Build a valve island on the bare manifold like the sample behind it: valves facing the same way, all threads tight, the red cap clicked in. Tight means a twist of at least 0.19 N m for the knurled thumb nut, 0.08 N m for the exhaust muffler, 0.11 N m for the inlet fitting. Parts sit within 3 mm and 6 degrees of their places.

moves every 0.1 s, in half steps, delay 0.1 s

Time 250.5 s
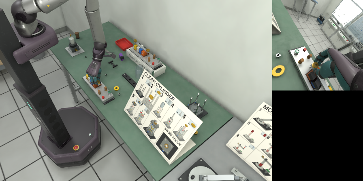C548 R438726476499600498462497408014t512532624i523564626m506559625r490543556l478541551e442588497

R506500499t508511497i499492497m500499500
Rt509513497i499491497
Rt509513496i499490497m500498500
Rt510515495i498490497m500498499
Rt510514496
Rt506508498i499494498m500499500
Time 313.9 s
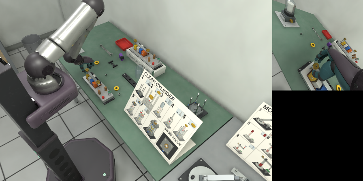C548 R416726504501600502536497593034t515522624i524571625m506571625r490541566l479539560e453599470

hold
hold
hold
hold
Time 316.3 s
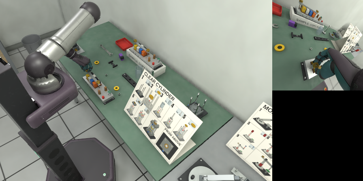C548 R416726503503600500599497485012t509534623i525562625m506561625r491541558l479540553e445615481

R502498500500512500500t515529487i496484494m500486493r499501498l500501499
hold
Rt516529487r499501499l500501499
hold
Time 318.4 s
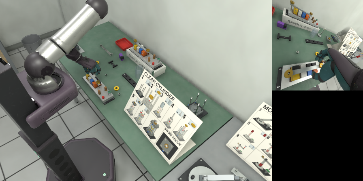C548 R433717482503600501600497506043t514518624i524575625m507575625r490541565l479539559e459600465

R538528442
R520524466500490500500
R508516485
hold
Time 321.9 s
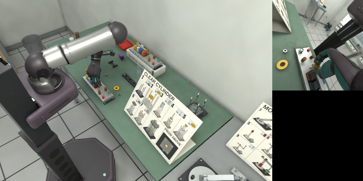C548 R439726475499600497478497402014t511533624i525561625m506562625r490540558l479540552e478620448

hold
Rt512530487i496485494r499501499l500501499
hold
hold
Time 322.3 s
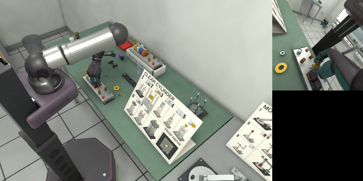C548 R439726475499600497472497404014t511533624i524561625m506562625r490542556l478541551e479620446

R500498498500522500500
R500498498500544500500
R500498498500558500500
R500496498500558500500
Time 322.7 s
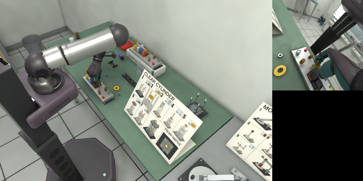C548 R439726475499600497460497408014t512532624i524561625m506562625r490542556l478541551e480621445

R500496498500544500500
hold
hold
Rt513530487r500501499
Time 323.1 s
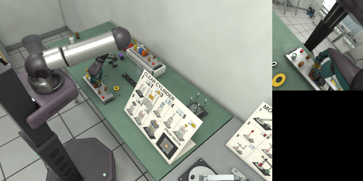C548 R439726475499600497441497419014t512533624i524561625m506562625r490542556l478541551e482621439

hold
hold
hold
hold
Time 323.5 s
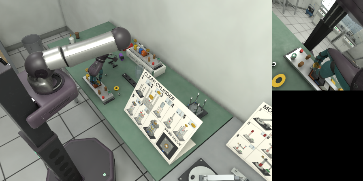C548 R439726475499600498440497420014t514532624i524561625m506562625r490543556l478541551e483621439

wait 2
R500496500502522500500
R500496500502544500500
R500496498502558500500
R500496498500560500500
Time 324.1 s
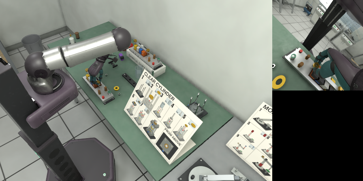C548 R439726475499600498431498427014t514533624i524562625m506562625r490543556l478541551e484621435

R500496498500544500500
hold
hold
hold
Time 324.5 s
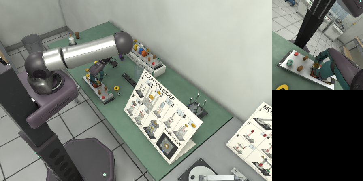C548 R439726475498600499417498444014t514533624i524562625m506562625r490543556l478541551e485621430

hold
R500496500500524500500
R500496498500544500500
R500496498500560500500t509530487i497483493
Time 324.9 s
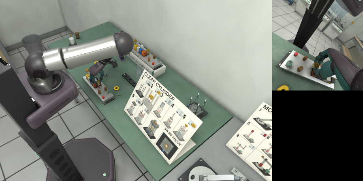C548 R439726475498600499414498449014t514533624i524562625m506562625r490543556l478541551e486621428

R500496498500560500500
R500496498500544502500
hold
hold
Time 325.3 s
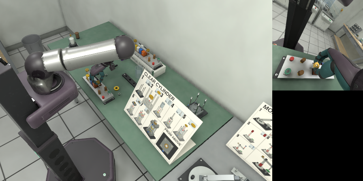C548 R439726475498600499403498474014t513533624i525561625m506563625r490543556l478541551e487620421

hold
hold
R498496500500524500500
R498496500500546498500e505498453
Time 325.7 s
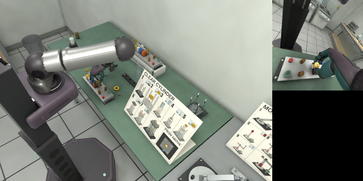C548 R439726475497600499403497477014t512533624i525561625m506563625r490543556l478541551e487620420

R500496498500560498500
R500496498502560500500t512529487i495483493m500483492
R500496500502544500500
hold
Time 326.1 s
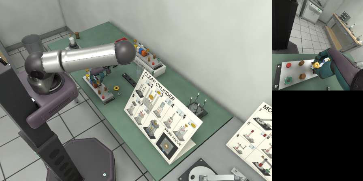C548 R439726475498600500400498504014t511533624i525561625m507563626r490543556l478541551e488620411

Rt514530487
R502496498500506500500
hold
hold
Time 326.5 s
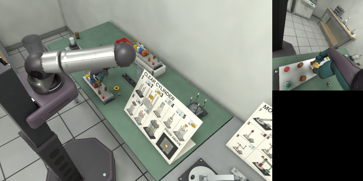C548 R439726475498600500401498512015t512532624i523562625m509563626r490543556l478541551e488620410

R500498498500522500500
R500498496500544500500t515530486i497483493
R500498496500558500500
R502496496500560500500
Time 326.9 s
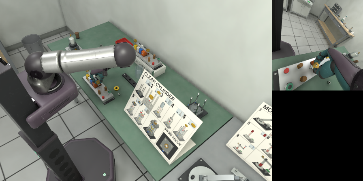C548 R439726475498600501403497524015t512532624i523562625m509562625r490543556l478541551e488618406

R502496496500544500500
hold
Rt517530486
R500498496
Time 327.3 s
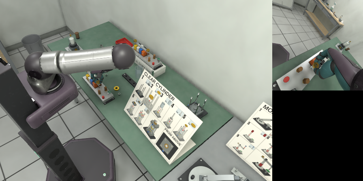C548 R439726475497600501410497544015t511532624i523562625m509563626r490543556l478541551e488617403

hold
hold
hold
R500498496500526498500t518531486m496483491
R499498494500548498500
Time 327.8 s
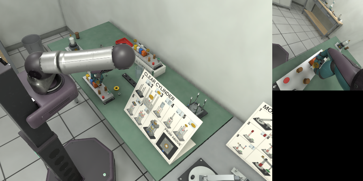C548 R439726475498600501411497545015t511532624i523562625m509562625r490543556l478541551e488617403

R499496494500564498500e492468479
R497496492500566500500t518530485i497480492m500490495
R497496492500550502500
hold
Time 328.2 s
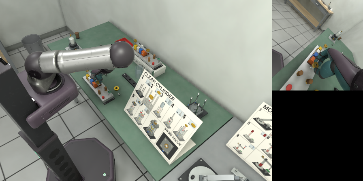C548 R440726475499600502428498570012t512534623i525563625m505558623r490543556l478541551e487613401

Rt518529486i495478491
hold
hold
Ri495479492
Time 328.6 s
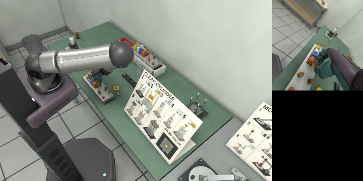C548 R440726475498600502434497575012t512534623i525563625m505558623r490543556l478541551e486611400

hold
hold
R493496495498520500500i496477490
R493498493498534498500m501491496
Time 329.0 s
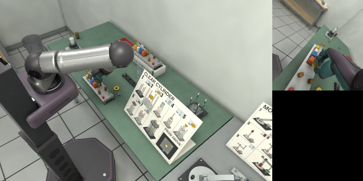C548 R440726476499600503435497576011t513534623i522565626m505556622r490543556l478541551e486611400

R489496489498532500500i499477491m501498500
Ri499477491m501504503
hold
Ri496475489
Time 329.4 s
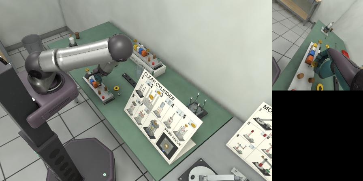C548 R441726476499600503447497585008t514535623i523565626m506552622r490543556l478541551e485607403

Rt515527487i497475490m500501500
Ri499476490
Ri501477491
hold
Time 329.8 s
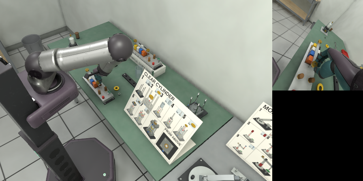C548 R441726476500600503448497585008t514536623i523565626m506553622r490543556l478541551e485607403

Rt512521491i498481493
Rt504507498i498494498
Rt500499500i499501500
R485494492t500497500i499503500m500503500
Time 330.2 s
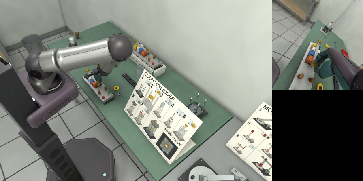C548 R441726476499600503448497585009t513535623i523566626m506553622r490543556l478541551e485607403

R487492493t502495500i499504500m500505500
R487486493t503484500i500513499m501520502r500500503l500499504
R487476495t502485501m501525504r500499503l500499503
R486458500500486500500t501490501i501504500m501527504r500498507l501498505
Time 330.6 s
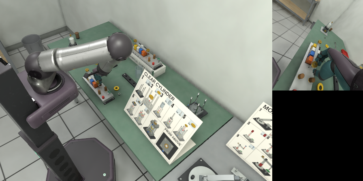C548 R439724475499600502448498585038t515521624i522578625m506570624r490542558l478541553e485605403

R490446505500472498500i501497500m500509501r500499503l500500503
R489452511500446498500m500498500r500500502l500500503
R486468518500420498500t500501500m500494500r500500502l500500503
R480484522500398498500l501500502
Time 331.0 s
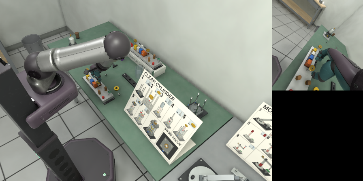C548 R438717476499600502434498575044t515518624i523575625m506578625r490541562l478540557e484602401

R479492526502384498500r500500502
R477496529500376496500r500500502l501500501
R475496529500372496500
R473498529500370496500l500499501
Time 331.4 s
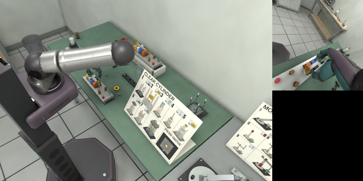C548 R435716481500600502401500516042t515518624i523575625m506575625r490541565l479540559e488616410

R473498527500370498500r500499501
R473498527498370498500
R473498529498372496500
R473498529498372496500
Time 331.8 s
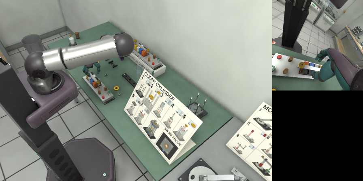C548 R431716485500600502414501449042t515519624i523575625m506575625r490540566l478539560e485620432

R473500529498372496500
R473498529498370496500
R473498529498370496500
R475498529498370496500
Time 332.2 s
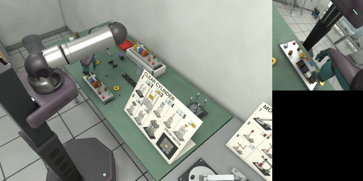C548 R427716490500600502467502406042t515519624i523575625m506575625r490540566l478539560e475621453

R475498527498372496500e426494597
R475498527498372496500
R475498527498372496500
R475498529498370496500
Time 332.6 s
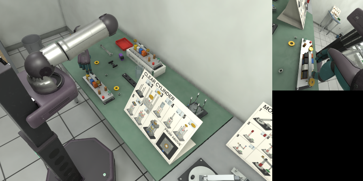C548 R423716494501600501534501406042t515519624i523575625m506575625r490540566l478539560e464619467

R475498529498370496500
R475498529498370496500e448474540
R475500527498372498500
R475502527498376498500
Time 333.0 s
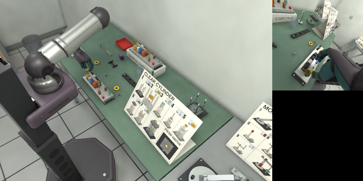C548 R420716499501600500582499443042t515519624i523575625m506575625r490540566l478539560e457616474

R477506525498384498500
R480516520498402498500
R485526514500426498500
R490528505500452500500
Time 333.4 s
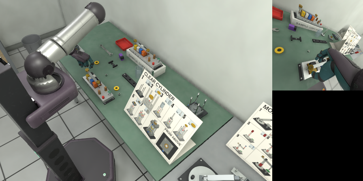C548 R416718503502600500600498504042t515519624i523575625m506575625r490540566l478539560e451611477

R494524503
R498514498
hold
hold
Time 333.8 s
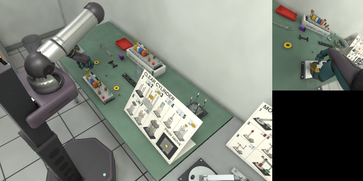C548 R415721504502600500599498515042t515519624i523575625m506575625r490540566l478539560e450612478

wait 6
R502500498
hold
hold
R502506496500500498500t500505500i500495500m500496500
R502512496
R502518498i500495500m500496500
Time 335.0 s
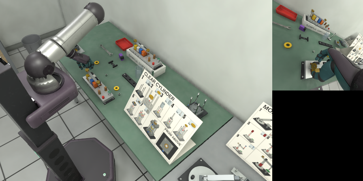C548 R416722504502600500599498515037t515521624i523572625m506573625r490540566l478539560e450613478

R502520498t500504500i500495500m500496500e499522506
R502518498i500495500m500496500e500520504
Rt500504500i500495500m500496500e502516502
R500506496502500500500t500504500i500495500m500496500
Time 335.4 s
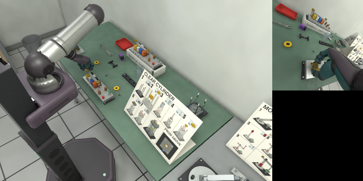C548 R416725504503600500599497515028t515525624i523567625m506569625r490540566l478539560e450615479

R500502498t500504500i500495500m500496500
Rt500504500i500497500m500496500
R500500498500504500500t500499500i500501500m500496501
R500500498500522500500t500499500i500501500m500496501
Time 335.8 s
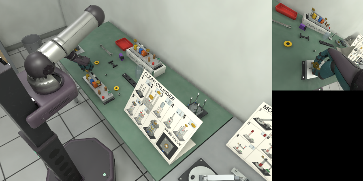C548 R416726504503600500599497515020t515529625i524563626m506564625r490540566l478539560e450616479

R500500498500540500500t500507498i499495499m500498499
R500500498500558500500t502519495i499489497m499493496r500501498l501500498
R500498498500572500500t503529489i498484494m499488493r500500497
R500498498500584500500t503522493i498488496m499489495r500500497l501500497
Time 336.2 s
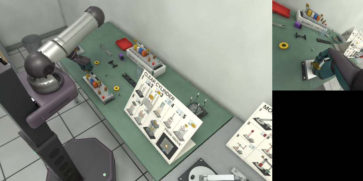C548 R416726504503600500600497494016t514531624i524561625m506563625r490540565l479539559e449619480

R500498498500592500500r500500497e508542501
R500498498500594500500t506520493r500500497l501500497
R502498496500590500500t509523492i497488496m500488495r500500497
R500498496498578500500t512526490i497488495m500487494r500500497l500500498
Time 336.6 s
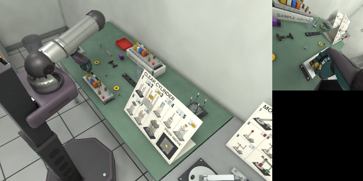C548 R416726504503600499589497454014t509532623i524560625m505563625r490540561l479539556e450624480

R499498494498566500500t514529488i497487495m500484493r500501497l500500498
R497498494498544502500t516529488l500501498
R497498494500526502500t518529488m499484492r500501498l500501498
R498498496t519529487i496487494
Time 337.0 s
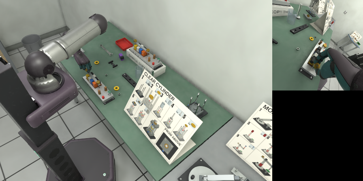C548 R416726504503600497566496425012t506533623i525559625m507563625r490541558l479539553e452628479

hold
Rt518528487i496484493m499485493r499501499l500501499
Rt517527488i496481493m500488495
hold
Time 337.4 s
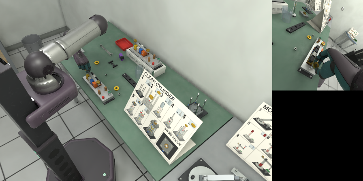C548 R415726504502600497562497422012t509534623i525562625m506560624r490542556l478541551e452628479

Rt518528488i495480492r500502499l500501500
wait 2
R504496500t510515495i498489496m500494497r500499500
Rt500501500i501500500m500501500
R504494502t500498500i501502500m500502500
R504492502t501497500i500504500m500504500
R502486500t503490500i500510499m500510500r500499502l500499502
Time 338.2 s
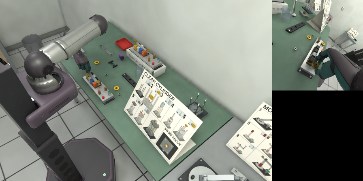C548 R416726504502600497562497422017t508531623i525564626m506563624r490542556l478542551e452628479

R502474500t506480500i499516499m500520500r500499504
R500448498t505483501i499513500l501498506
R500416496500496500500t503492501i499506501m500507501r500499506l501499504
R499388488500486500500i500501500l500500503e502406482
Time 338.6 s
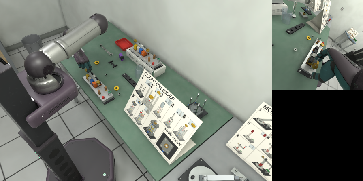C548 R416723504502600498562497422050t513515624i524579625m506580625r490541559l478540554e453626478

R497374476500470500500m500497500r500500504l500500502e495386476
R491372457500446500500t501501500r500500502e496378466
R487382439498422500500r500500502e489370459
R486410429498410500500l501500501e481376458
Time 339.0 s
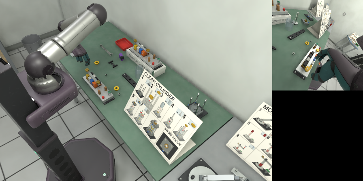C548 R415702501502600498575498434050t515514624i524579625m506579625r490540565l478540558e453606473

R488440429498410500500
R490470443498430500500
R494486460498452500500l500499501
R496494478498474500500
